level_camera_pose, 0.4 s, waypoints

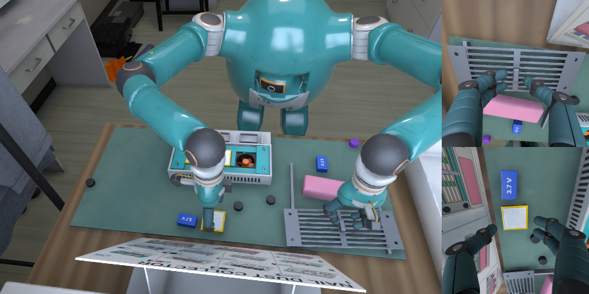R -40 656 362, 0 100 1, 12 -1 99, 61, tips 0 -40 145, 12 39 146, -12 38 146. L 263 654 335, 0 100 0, -100 0 5, 26, tips 0 22 145, 12 -21 147, -12 -21 147. Base. Camera 1519, -3 76 65, 100 3 0
R490664340500600501512499599061t500500500i500500500m500500500 L566663334500600500400500505026t500500500i500500500m500500500 B500500500

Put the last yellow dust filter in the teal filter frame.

R489674341500600500512500599060 Lt500500501
